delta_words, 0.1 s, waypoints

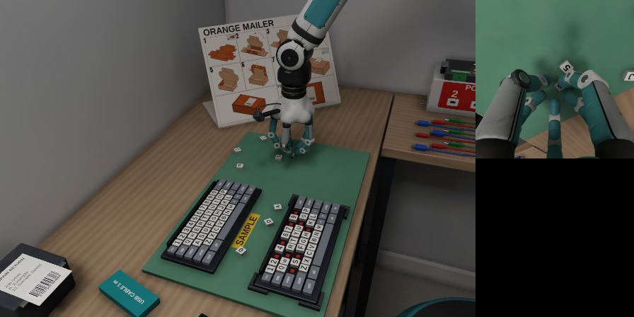R 117 579 913, 1 100 -1, 44 0 90, 28, tips 0 -22 147, 21 -7 146, 13 18 146, -13 17 146, -20 -7 147. Camera 625, -2 55 83, 100 4 0

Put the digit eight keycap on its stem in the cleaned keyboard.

R down 8 away 14 tipaway 0 open 1t500500500i500500500m500500500r501500500l500500500
